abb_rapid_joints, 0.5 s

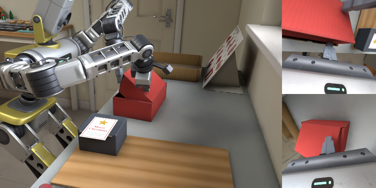R joints 104 32 -87 80 -57 79 -140, 494 -54 124, -5 53 -85, 14 -83 -53, 0. L joints 135 17 -107 108 117 -65 85, 378 -25 130, 25 -19 -95, -2 -98 19, 0. Torso joints 222. Base. Camera 731 -890 480, -27 87 -40, 95 31 2
T_ROB_R: MoveAbsJ [103.6,32.2,-87.2,80.0,-57.2,79.1,-139.7], vmax, fine, tool0;
T_ROB_R: g_MoveTo 0.0;
T_ROB_L: MoveAbsJ [134.6,17.1,-106.6,107.8,117.0,-64.7,84.7], vmax, fine, tool0;
T_ROB_L: g_MoveTo 0.0;
Set_torso [222.1];
Set_base [0.0,0.0,0.0];

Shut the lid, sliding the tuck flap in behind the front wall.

T_ROB_R: MoveAbsJ [103.2,32.4,-87.3,80.7,-57.2,79.1,-139.7], vmax, fine, tool0;
T_ROB_L: MoveAbsJ [134.0,16.9,-107.2,108.5,115.9,-63.7,85.5], vmax, fine, tool0;
Set_base [-0.1,0.1,0.0];
